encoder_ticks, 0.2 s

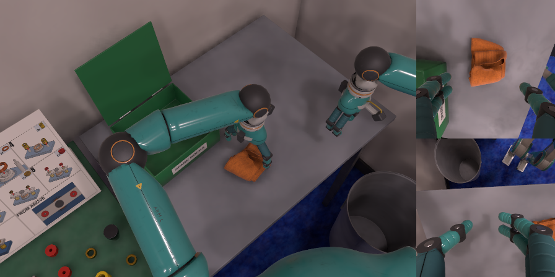R joints 116 74 -63 107 105 -100 -57, 487 -200 151, 0 2 -100, -49 87 2, 41, tips 0 -29 145, 12 28 146, -12 28 147. L joints 136 54 -90 105 -72 83 -68, 477 57 116, 3 1 -100, -82 -57 -3, 110, tips 0 64 146, 12 -63 147, -12 -63 147. Torso joints 355. Base. Camera 4 190 1042, 49 -3 -87, -17 -98 -6
3369,2889,1328,3268,3246,908,1402,41,0,-29,145,12,28,146,-12,28,147,3597,2665,1027,3239,1234,2989,1274,110,0,64,146,12,-63,147,-12,-63,147,355,0,0,2048

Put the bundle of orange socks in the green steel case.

3370,2888,1328,3268,3245,908,1401,40,0,-30,145,12,29,146,-12,28,147,3584,2660,1023,3243,1221,2978,1279,110,0,64,146,12,-63,147,-12,-62,147,355,0,0,2048
